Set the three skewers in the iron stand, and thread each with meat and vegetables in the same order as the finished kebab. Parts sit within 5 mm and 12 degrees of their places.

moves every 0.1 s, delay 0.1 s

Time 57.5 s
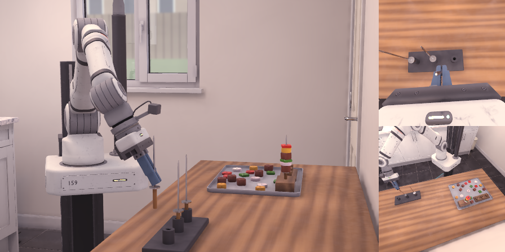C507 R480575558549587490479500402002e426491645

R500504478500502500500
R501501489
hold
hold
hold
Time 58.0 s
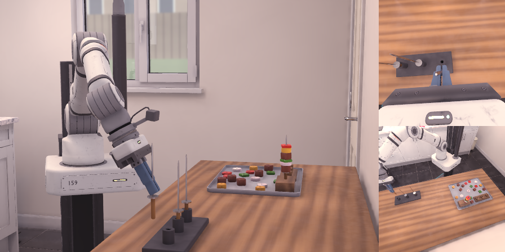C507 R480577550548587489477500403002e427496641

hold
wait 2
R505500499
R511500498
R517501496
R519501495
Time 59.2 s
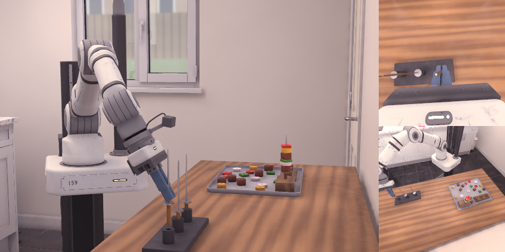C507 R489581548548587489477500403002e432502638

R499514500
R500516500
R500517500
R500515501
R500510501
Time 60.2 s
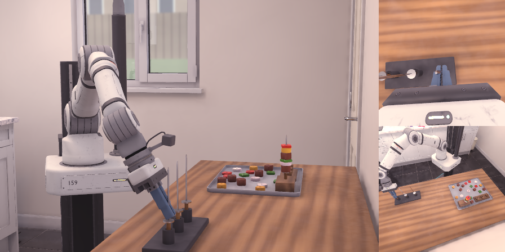C507 R489590548549587489477500403003e432506636

hold
hold
hold
hold
hold
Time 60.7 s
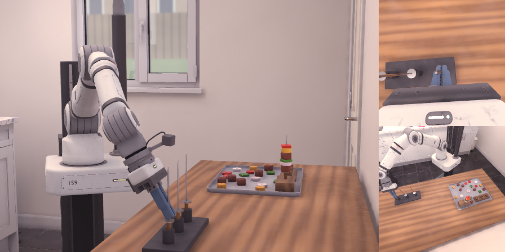C507 R489590548549587489477500403003e432506636

hold
hold
hold
R500503500500500500540
R500503500500500500540
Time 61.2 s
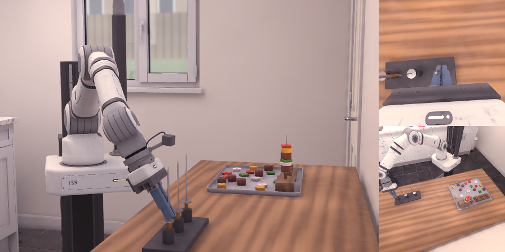C507 R489590548549587489477500403003e432506636

R500503500500500500540
hold
hold
hold
hold
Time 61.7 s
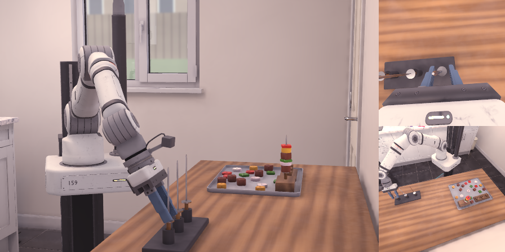C507 R489591548549587489477500403043e432506636

hold
R496497501
R490494503
R480489506
R471484510
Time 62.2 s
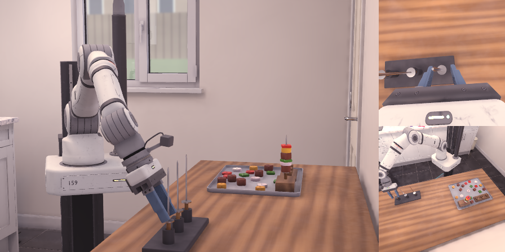C507 R486590549549587488477500403043e430502637

R472482521500499500500
R482484537500497500500
R496488551500496501500
R507492556500496501500
R512494556500495500500
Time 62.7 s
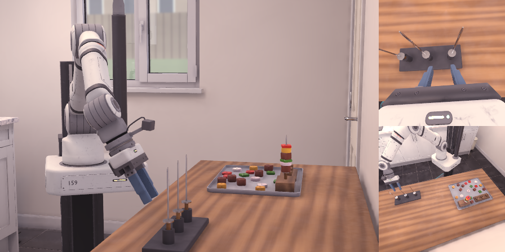C507 R477582565549587490480499402043e426484650

R513495556501495500500
R513495556501495500500
R513496557501496500500
R514496557500496500500
R515497556500495500500
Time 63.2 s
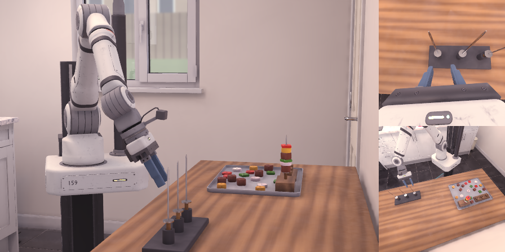C507 R484580594550587494488500401043e427471667

R516498555500495500500
R516501555501495500500
R517502555501495500500
R518503555501495500500
R519504554500496500500
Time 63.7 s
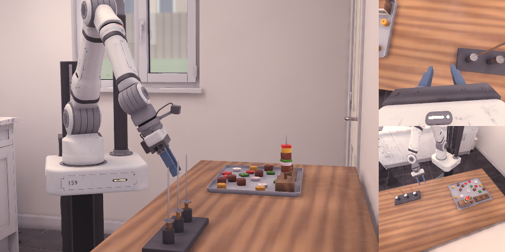C507 R492581623550587498496500400043e429464681

R520505554500496500500
R520506554500495500500
R521507553501495500500
R521508553501495500500
R522508552500495500500
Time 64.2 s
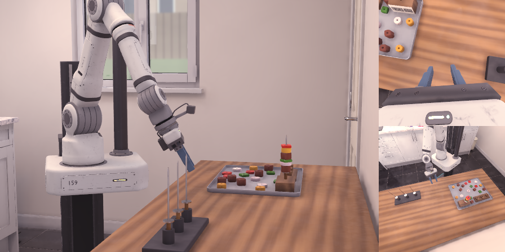C507 R502584651550587502504500400043e433461692

R522509553500495500500
R522510552501496500500
R522511552501496500500
R523510551500495500500
R523511552500495500500
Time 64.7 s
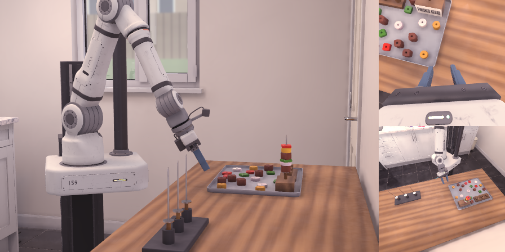C507 R514589678549587506512500401043e441462701

R523511551500495499500
R522511548500496499500
R520510543500496500500
R516509534501497500500
R511506523501498500500
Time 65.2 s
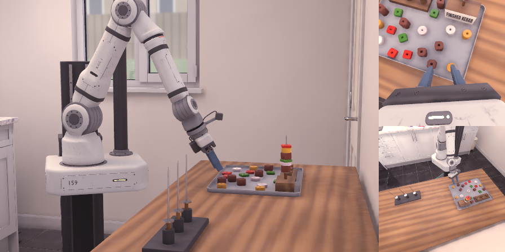C507 R525595702548587509519499402043e451465709

R506503513
R503500506
hold
hold
hold
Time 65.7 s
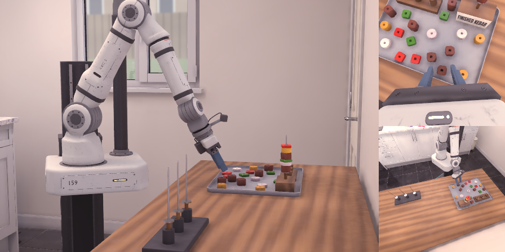C507 R527596707548587510520500402043e452466710

R500500500500499500500
hold
hold
R500505500500503499497
R501511501500506499496
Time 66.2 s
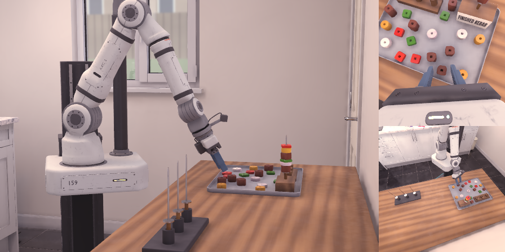C507 R527596707549587510520500402043e453466710

R501519501500507500500
R500523501500505500497
R500520500500503500500
R500514499500502500497
R500507499
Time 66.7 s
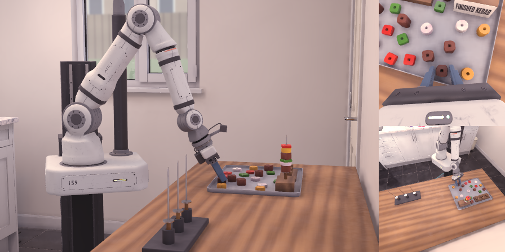C507 R528606707550587506512500401033e461471710

R500502500500500500497
hold
R500499500500500500497
hold
hold
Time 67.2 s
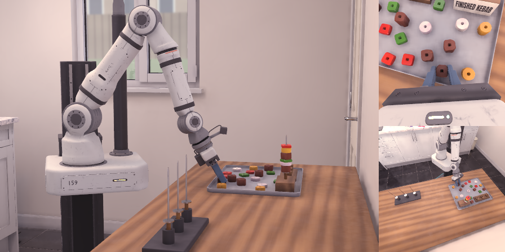C507 R528606707550587506512500401028e462471710

hold
R500493500
R500484500
R499474497
R498468495
R496467486500501500500
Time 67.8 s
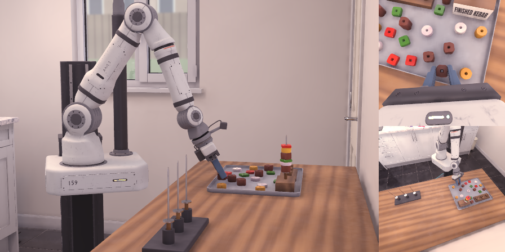C507 R527599707550587506512500401028e453466711

R493469477
R490472470500502500500
R487474462500502500500
R484475456500503500500
R483476452500503501500
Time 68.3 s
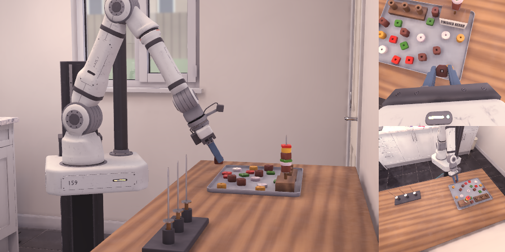C507 R523584692550586505509500400028e438460707

R483477452500503501500
R484478451499503500500
R484479450499503500500
R483480450500503500500
R483482450500503500500
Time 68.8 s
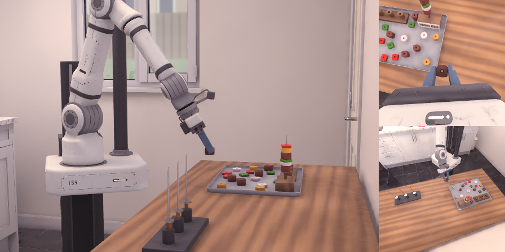C507 R514572667550587502504500400028e429458702

R482484449500503500500
R482485449500503501500
R483486448500503501500
R483486448499503500500
R482487448499503500500
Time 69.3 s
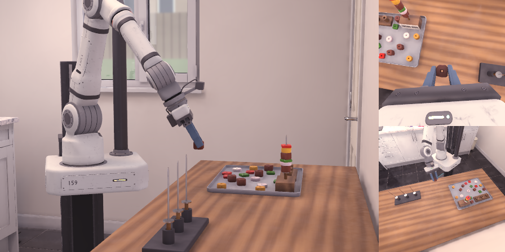C507 R505564641550587500499500400028e426459695

R482488448500503500500
R482490447500503500500
R482491447500503500500
R482491448499503500500
R483491449499503500500
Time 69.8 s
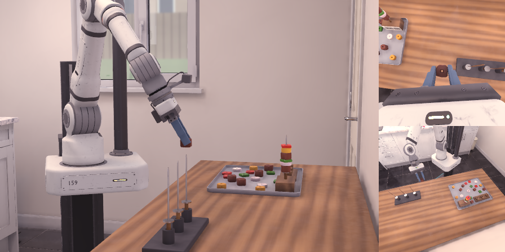C507 R496558613550587497494501400028e426463683

R484492453500503500500
R487494460500503500500
R490495471
R494497481499501500500
R497498490
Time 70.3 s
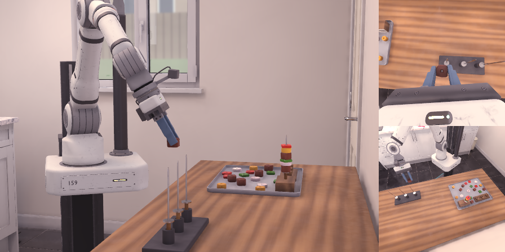C507 R489555593550587495490500401028e425467673

hold
hold
R500500501
hold
hold
hold
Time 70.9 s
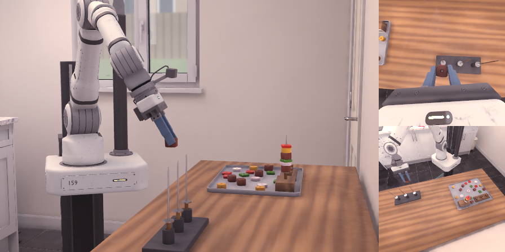C507 R489555592550587495489500401028e425467672

R505500500
R511500499
R519500497
R522501496
R518505497
R512509498
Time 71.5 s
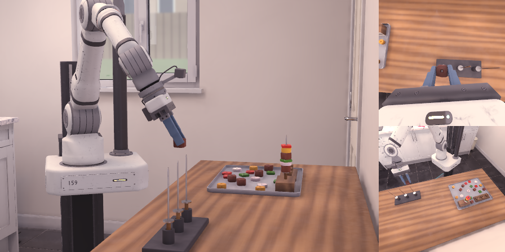C507 R496555590550587495490500401028e429470670

R505511499
R502512500
R500514501
R500518501
R500526500
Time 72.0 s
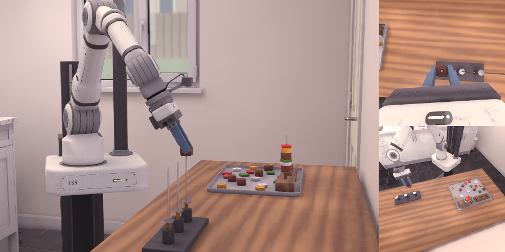C507 R498562590550587495490500401028e431472667

R500534500
R500541500
R500544500
R499541501
R499535501
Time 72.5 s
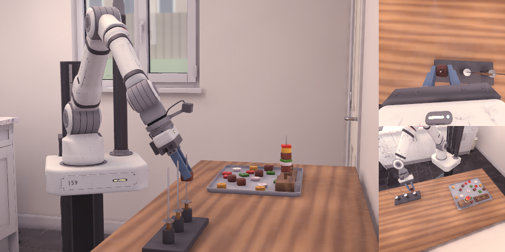C507 R498581590550587495489500401028e435479660

R499524501
R500516501
R500506500
hold
hold
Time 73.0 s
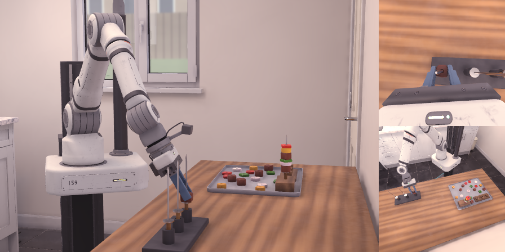C507 R498590590550587494489500401028e436482657

R500501500501500500515
hold
hold
hold
R499499501
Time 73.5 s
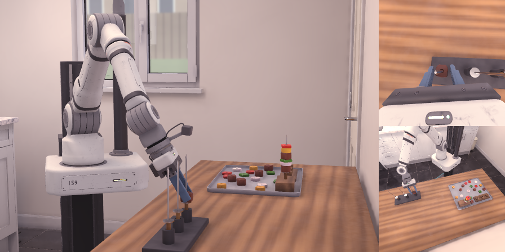C507 R498591590550587495489500401043e436482657

R493496501
R486492502
R475486505
R470482510500498500500
R481483523500491500500
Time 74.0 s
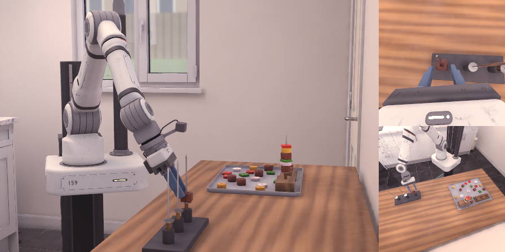C507 R491587591550587495490500401043e431477660

R497487535500484500500
R513492542500481500500
R520495543500480500500
R523497543500480500500
R523497543501480500500
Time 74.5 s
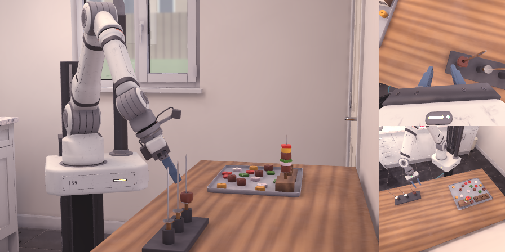C507 R493582610549587509518500402043e432472668

R523497542501481500500
R522499542500481500500
R522501542500480500500
R522501542500480500500
R523502541501481500500
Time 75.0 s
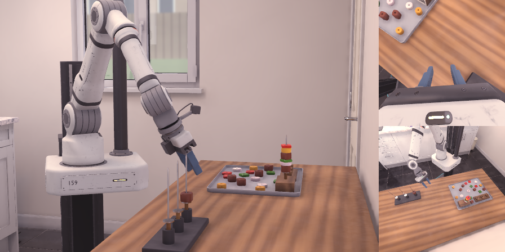C507 R505581632543587525551500414043e439471674

R522503541501481500500
R522505541501480500500
R522506541500480500500
R522507541500481500500
R522507541500481500500
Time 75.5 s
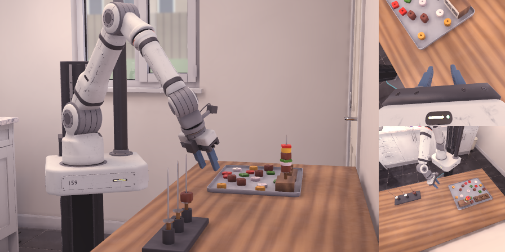C507 R516584653531587538577500437043e448473679

R522507541501481500500
R521508541501480500500
R521509541500480499500
R521509541500481499500
R522510540500481500500
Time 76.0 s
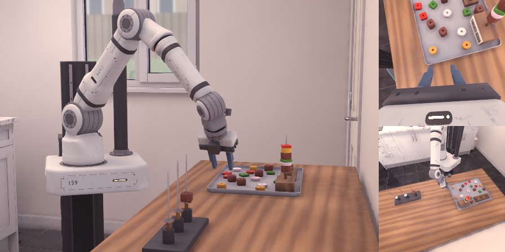C507 R527588674516587547595500467043e460477685

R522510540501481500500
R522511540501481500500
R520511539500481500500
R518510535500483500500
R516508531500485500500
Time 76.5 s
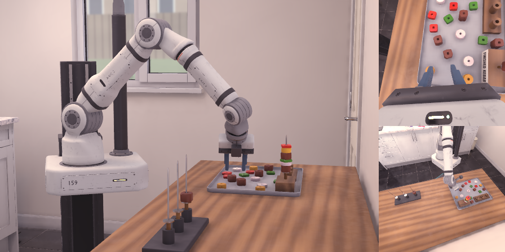C507 R538593695499587550600501501043e473485693

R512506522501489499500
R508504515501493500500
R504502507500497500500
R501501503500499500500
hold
